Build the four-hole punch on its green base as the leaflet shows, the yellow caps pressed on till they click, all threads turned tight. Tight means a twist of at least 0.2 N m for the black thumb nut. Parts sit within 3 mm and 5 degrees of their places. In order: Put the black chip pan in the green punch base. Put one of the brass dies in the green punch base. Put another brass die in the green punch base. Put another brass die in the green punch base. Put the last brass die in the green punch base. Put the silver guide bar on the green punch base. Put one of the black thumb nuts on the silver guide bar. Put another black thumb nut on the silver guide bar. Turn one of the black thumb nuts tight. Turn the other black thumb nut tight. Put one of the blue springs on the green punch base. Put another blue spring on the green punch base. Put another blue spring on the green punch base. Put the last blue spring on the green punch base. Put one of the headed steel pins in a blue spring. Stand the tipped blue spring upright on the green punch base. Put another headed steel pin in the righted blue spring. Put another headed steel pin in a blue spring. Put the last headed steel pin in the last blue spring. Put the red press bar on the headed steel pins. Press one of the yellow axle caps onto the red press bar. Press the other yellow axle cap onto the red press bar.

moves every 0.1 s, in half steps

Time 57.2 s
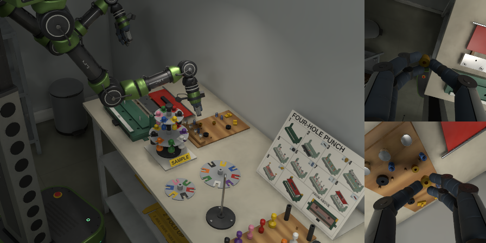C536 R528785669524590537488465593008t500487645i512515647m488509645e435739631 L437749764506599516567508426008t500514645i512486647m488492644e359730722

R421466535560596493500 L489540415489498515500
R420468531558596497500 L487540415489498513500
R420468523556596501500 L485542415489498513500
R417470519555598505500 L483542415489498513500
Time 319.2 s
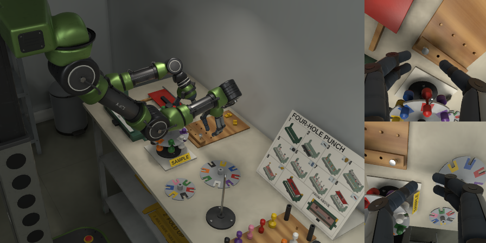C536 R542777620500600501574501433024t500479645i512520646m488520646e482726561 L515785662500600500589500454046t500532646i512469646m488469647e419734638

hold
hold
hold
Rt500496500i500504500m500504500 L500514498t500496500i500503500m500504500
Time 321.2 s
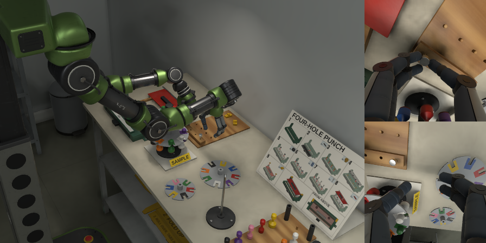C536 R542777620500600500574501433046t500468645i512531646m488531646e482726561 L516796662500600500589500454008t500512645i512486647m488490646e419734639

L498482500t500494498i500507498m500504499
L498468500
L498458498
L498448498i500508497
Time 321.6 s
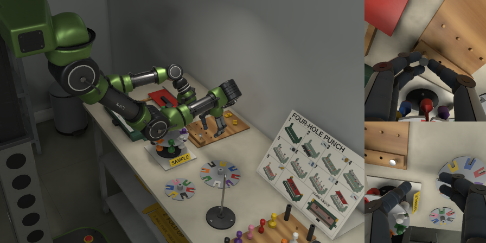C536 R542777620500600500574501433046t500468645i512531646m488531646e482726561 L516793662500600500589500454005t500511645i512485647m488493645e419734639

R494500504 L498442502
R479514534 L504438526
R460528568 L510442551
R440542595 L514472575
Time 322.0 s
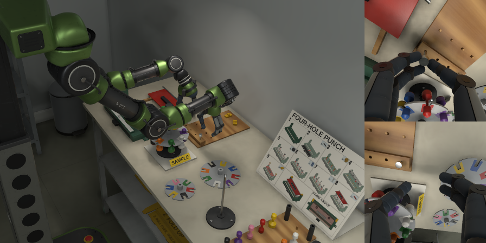C536 R538780626500600501574501433046t500468645i512531646m488531646e481726562 L517783666500600500589500454005t500511645i512485647m488493645e420733640

R432544602 L515508581
R446534577500498498500 L509524563
R468518543
R485506515
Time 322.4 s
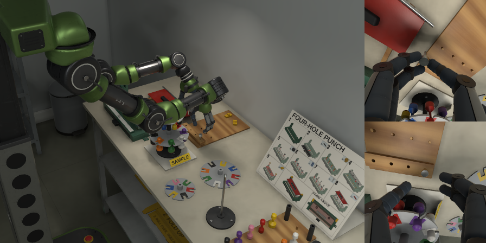C536 R531785638500600500574500433046t500468645i512531646m488531646e478724569 L518786676500600500589500454005t500511645i512485647m488493645e425728646

hold
hold
hold
hold
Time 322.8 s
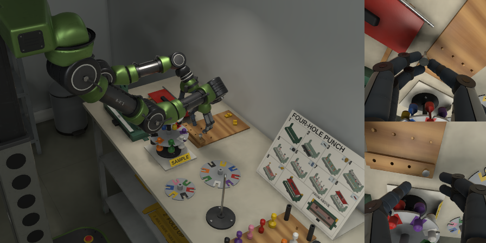C536 R531785638500600500574500433046t500468645i512531646m488531646e478724569 L518786676500600500589500454005t500511645i512485647m488493645e425728646

hold
R498498500
L498498498
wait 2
R498514498t500505500i500496500m500495500
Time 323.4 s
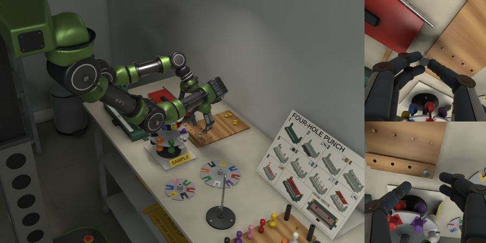C536 R531785638500600500574500433046t500468645i512531646m488531646e478724569 L518786676500600500589500454005t500511645i512485647m488493645e425728646

R496530496500502500500
R496546494t500505500i500496500
R496552494t500505500i500496500m500495500
R498546496t500505500i500496500m500496500
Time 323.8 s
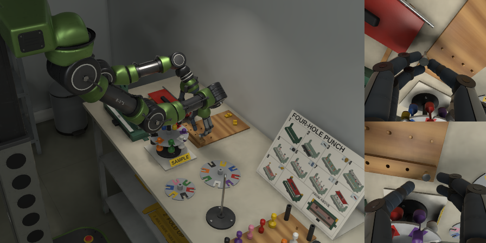C536 R530792637500600500574500433034t500475645i512526646m488525646e478724569 L518786676500600500589500454005t500511645i512485647m488493645e425728646

R498536498500500500500t500505500i500496500m500496500
R498522498t500505500i500496500m500496500
R498512498t500505500i500496500m500496500
Rt500505500i500496500m500496500
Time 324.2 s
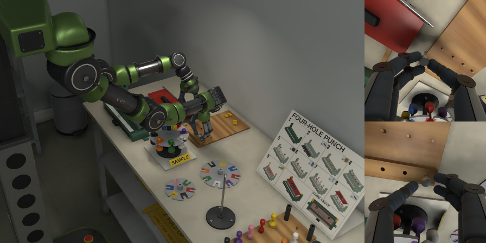C536 R530796637500600500574500433023t500481645i512521646m488521646e479723570 L519786676500600500589500454005t500511645i512485647m488493645e425728646

Rt500505500i500496500m500496500
Rt500505500i500496500m500496500
Rt500505500i500496500m500496500
R498498498t500505500i500496500m500496500 Lt500497499i500509497
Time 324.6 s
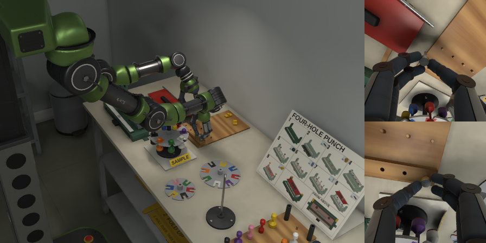C536 R531796637500600500574500433013t500486645i512517646m488516646e479723570 L518786676500600500589500454005t500512645i512486647m488493645e425728646

Ri500496500m500496500
Rt500501500i500499500m500496500
Ri500501500m500496500
R498490498t500503498i500498499m500499499
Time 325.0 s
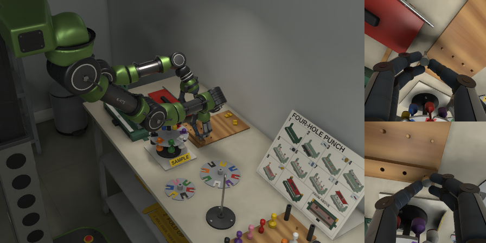C536 R531796637500600500574500433009t500488646i512517647m488512646e479723570 L518786676500600500589500454005t500512645i512486647m488493645e425728646

R498482498t500507497i500495498m500498498
R498468498i500494498
R498458498i500494498
R498448498t500504499i500493498m500499500
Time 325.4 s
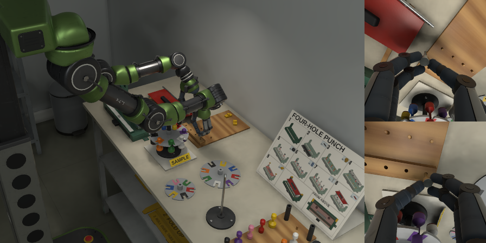C536 R531792637500600500574500433006t500490644i512517646m488510644e479724569 L519786676500600500589500454006t500512645i512486647m488493645e425728646

R492444503 L494496501500498500500
R470438523502504496500 L471492511496494502500
R442436545501506492500 L440488523492490505500
R411436566503500486500 L401480539490482505500
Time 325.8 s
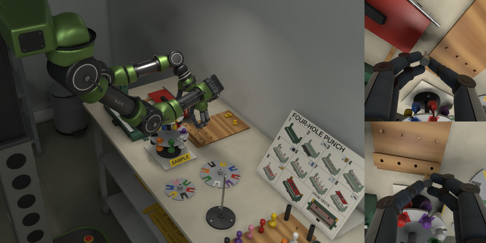C536 R526783641502600501573499431006t500490645i512517647m488510645e475726569 L514785678499600498590500457006t500512645i512486647m488493645e422729646

R386442576500492482500 L370472547491478507500
R370450579498482480500 L348468551492472505500
R360460576496476480500 L340466550498470504500
R358468572494470482500 L337466546502470502500
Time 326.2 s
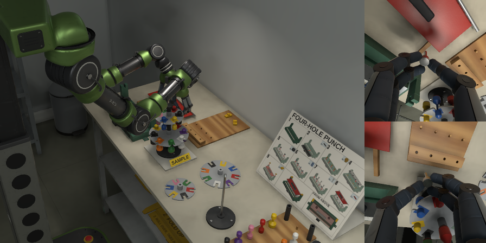C536 R507775654513599500578490438006t500490645i512517647m488510645e465730572 L491780686497600494595501470006t500512645i512486647m488493645e408738645

R353474567495470484500 L337466544508470501500
R353482563495472488500 L335468540512470501500
R348490557497476494500 L335470540514468501500
R348498549498482500500 L333474538514470501500
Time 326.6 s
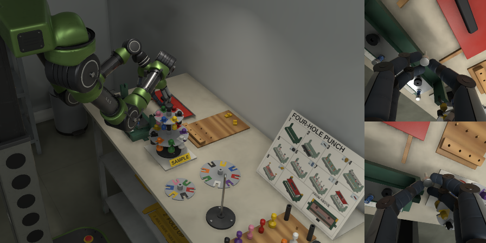C536 R487773663519598500585484449006t500490645i512517647m488510645e454731577 L469776692498600499599501484006t500512645i512486647m488493645e392745639

R345504541499488508500 L333480538512472501500
R346512531499494514500 L333490538510474503500
R348516525500498518500 L339500538506478505500
R365518516500500518500 L359512536501482508500
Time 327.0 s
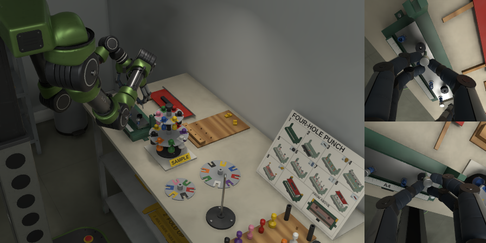C536 R463774669514599500588488454006t500490645i512517647m488510645e446732579 L444774698498600504600502499006t500512645i512486647m488493645e379749631

R390514509499502516500 L386516530497488508500
R428508502499502512500 L427514520
L463508509
L486502503
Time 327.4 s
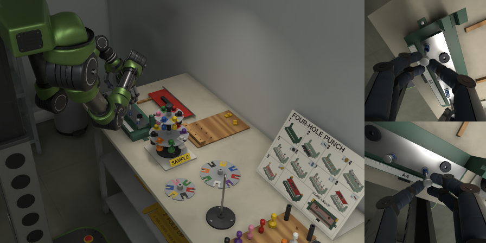C536 R449776670507600499588494453006t500490645i512517647m488510645e442733579 L429776703495600502600505504006t500512645i512486647m488493645e375749629

hold
hold
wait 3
R500500496 L500498496
L502498496
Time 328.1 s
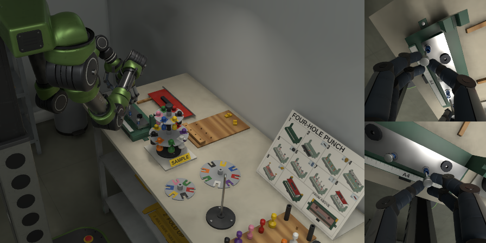C536 R449776670506600499588494453006t500490645i512517647m488510645e442733579 L429777703494600502600506504006t500512645i512486647m488493645e375749629

hold
hold
R500498496
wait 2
R499502494500500498500t500503499i500492497 L502500498500500498500
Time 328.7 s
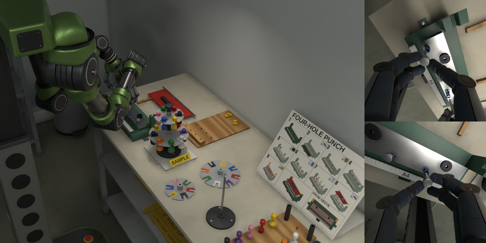C536 R449776670506600499588494453006t500490645i512517647m488510645e442733579 L429777703494600502600506504006t500512645i512486647m488493645e375749629

R499506492 L502502500498500496500
R499508494 L502506500
R499508494498500498500 L502506500
hold
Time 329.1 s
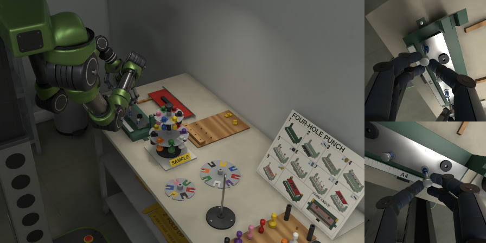C536 R449778669507600499588493453006t500490645i512516646m488510645e441733578 L429778703496600501600504504006t500512645i512486647m488493645e375749630

hold
R500500498
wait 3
R498498498 L498502496
R496498498 L498508496
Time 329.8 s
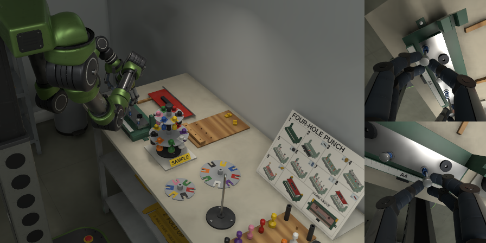C536 R449778670508600498588492453006t500490645i512516646m488510645e441733579 L430778703496600501600504504006t500512645i512486647m488493645e375749629

L500514496
R496500496 L500520498
L500522498
L500524498
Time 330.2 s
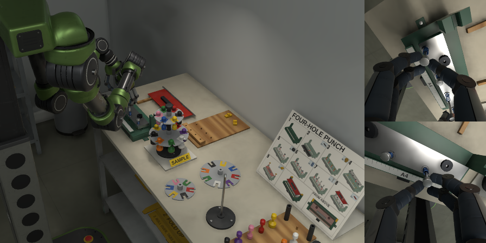C536 R448778670508600498588492453006t500490645i512516646m488510645e441733579 L430780703496600501600504504006t500512645i512486647m488493645e375749629

R500498498 L498522496
L498516496
L498512498
L500508498
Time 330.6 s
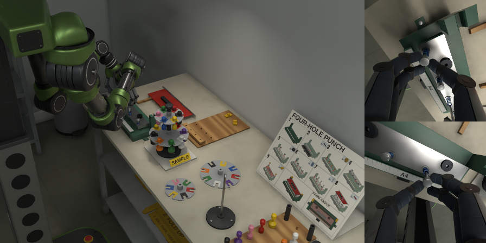C536 R448778670508600498588492453006t500490645i512516646m488510645e441733579 L429784703496600501600504504006t500512645i512486647m488493645e375749628

hold
hold
hold
hold
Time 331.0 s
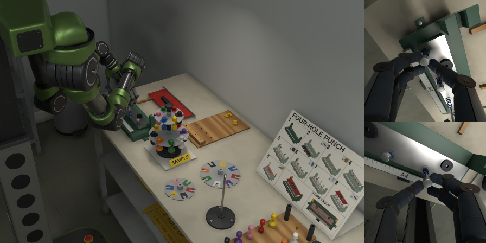C536 R448778670508600498588492453006t500490645i512516646m488510645e441733579 L429785703496600501600504504006t500512645i512486647m488493645e374749628

hold
R500502496 L500502498
R500508496 L500506498
R500514496 L500510498
R500518498 L500510496
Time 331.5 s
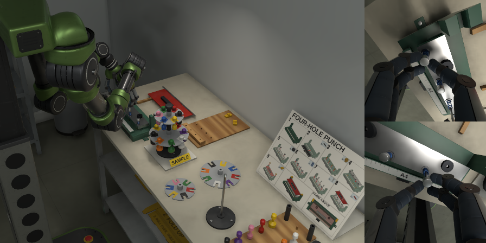C536 R448780670508600498588492453006t500490645i512516646m488510645e441733578 L429786703496600501600504504006t500512645i512486647m488493645e374749628

R500522498 L500508496
R500524498 L500506498
R500522498
R500516498502500500500
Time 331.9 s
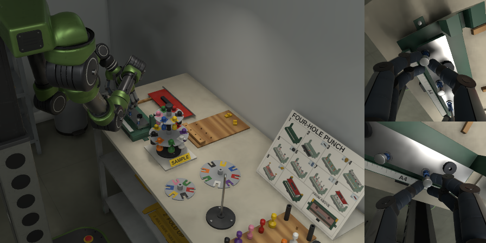C536 R448783670508600498588492453006t500490645i512516646m488510645e441733578 L430787703496600501600504504006t500512645i512486647m488493645e374749627

R500512496
R500508496
hold
hold
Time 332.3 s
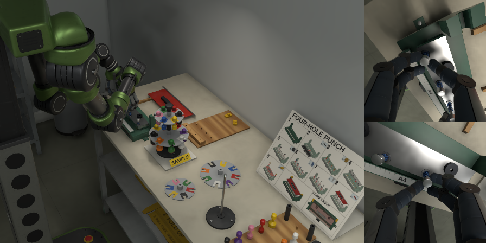C536 R449785670508600498588492453006t500490645i512516646m488510645e441734578 L430787703496600501600504504006t500512645i512486647m488493645e374749627

hold
hold
R498502498
R498508498
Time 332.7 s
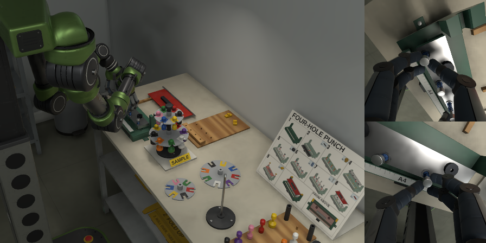C536 R449785670508600499588493453006t500490645i512516646m488510645e441734578 L430787703496600501600504504006t500512645i512486647m488493645e374749627

R498512498
R498512498
hold
R500506498
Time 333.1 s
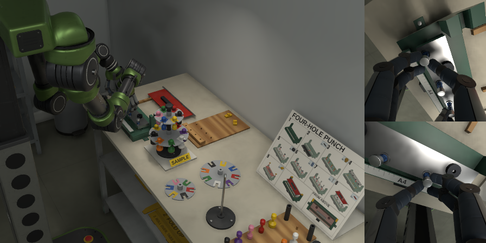C536 R448787670508600499588492453006t500490645i512516646m488510645e441734578 L430787703496600501600504504006t500512645i512486647m488493645e374749627

R500502498
hold
hold
R502498496t500503499i500494498 L498498496t500497499i500506497
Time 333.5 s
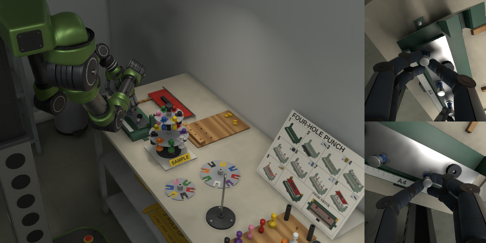C536 R448787670508600499588492453006t500490645i512516646m488510645e441734578 L430787703496600501600504504006t500512645i512486647m488493645e374749627

Rt500501500i500498500 Lt500499500i500502499
R502494496t500499500i500501500m500501500 L498494496t500501500i500499500m500499500
R502490496t500498500i500502500m500502500 L500488498t500502500i500498500m500497500
R500482496t500497499i500503499m500504500 L500480498t500503500i500497500m500496500
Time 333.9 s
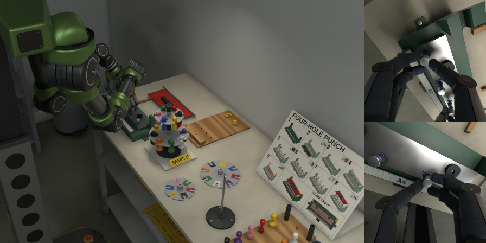C536 R449787670508600499588493453009t500488645i512518647m488511645e441734578 L429787703496600501600504504009t500514646i512484647m488492645e374749627

R500474496t500496500i500504500m500505501 L500472498t500504500i500496500m500495500
R500466496t500492500i500505500m500507501 L500466498t500506500i500495500m500491501
R501460490i500502500m500506501 L502460498500498500500t500505500i500497500m500491502
R508460457498498502500t500495500i500499500m500505501 L520462500500494502500
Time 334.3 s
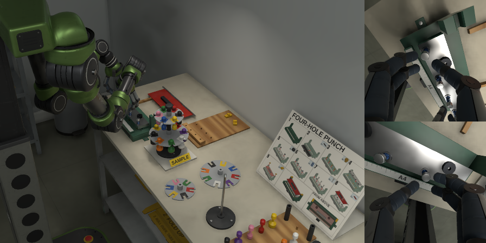C536 R449782669508600499588493453022t500481645i512522646m488517646e441734578 L430782703496600501600504504021t500520646i512480647m488483646e375749628

R519466416 L542466502500490504500t500502500m500496501
R529474375500498500500 L565476508499486506500
R537480350504500496500t500499500 L580488515497484506500
R538484338509500491500 L584498521496482504500m500499500
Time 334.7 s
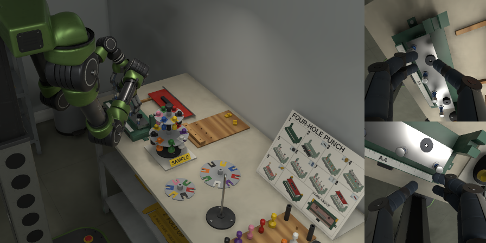C536 R453778651508600500588493454023t500479645i512520646m488519646e441741566 L439778705493600499599507511024t500521646i512480647m488481647e379748633

R538490332515502489500 L585508527496484502500
R534494331519502484500 L583514527498484500500
R529494327521502482500 L583518529500486498500
R525494327520502478500 L583520527500488496500
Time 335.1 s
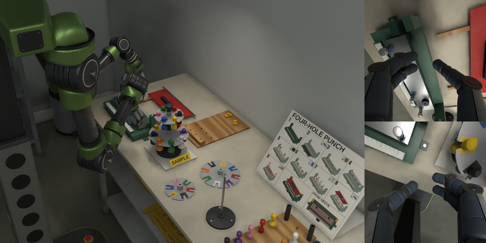C536 R459777626516598510587491452024t500479645i512520646m488519646e435749540 L452781709492600497598508519024t500521646i512480647m488480647e387746641

R521494328518502478500 L583522527502492496500
R519496330514500479500 L581522527503494492500
R520498334510498481500 L579520527505496490500
R518502354505498486500 L568516526505498490500
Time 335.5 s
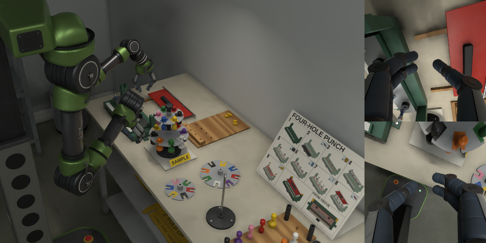C536 R463776600526595518586486451024t500479645i512520646m488519646e422749514 L465784714496600498597505523024t500521646i512480647m488480647e393743646

R514506382 L556510523507500489500
R507508423 L535506515505500492500
R505506459
hold
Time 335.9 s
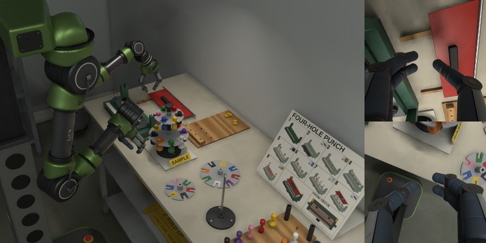C536 R464777588528594519586484452024t500479645i512520646m488519646e412745504 L471786717500600500597500523024t500521646i512480647m488480647e396741649

hold
hold
hold
B500496502
B500486506
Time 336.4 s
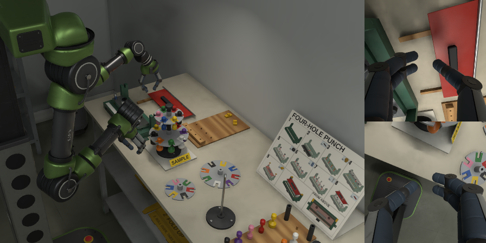C536 R464777588528594518586483452024t500479645i512520646m488519646e412745504 L471786716500600500597500523024t500521646i512480647m488480647e396741648

L500498498 B501471513
B502457519
R505500488502500500500 B503445524
B503439526
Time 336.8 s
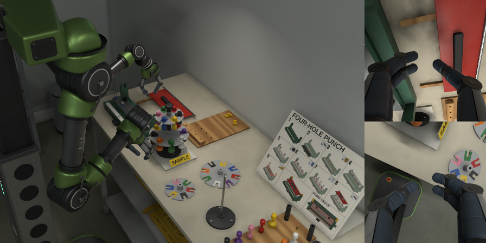C536 R474777577527594520589483457024t500479645i512520646m488519646e423745493 L473786706500600500596500529024t500521646i512480647m488480647e401741636

B503437527
B503441526
B503448523
B502460518
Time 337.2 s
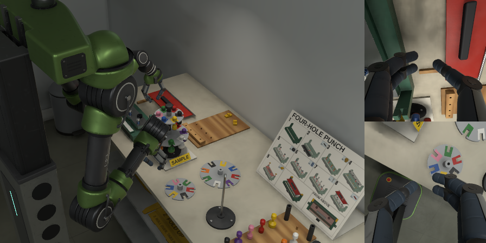C536 R487777564526594522592484463024t500479645i512520646m488519646e443745476 L477785693500600501594500535024t500521646i512480647m488480647e410741618

B501475511
hold
R492498505
hold
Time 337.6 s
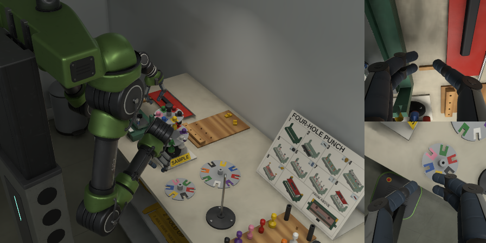C536 R489777562526594522592483464024t500479645i512520646m488519646e449745472 L477786691500600501593500537024t500521646i512480647m488480647e413741613

hold
hold
hold
L535492535500488500500t500503500i500497500m500497500 B500500500
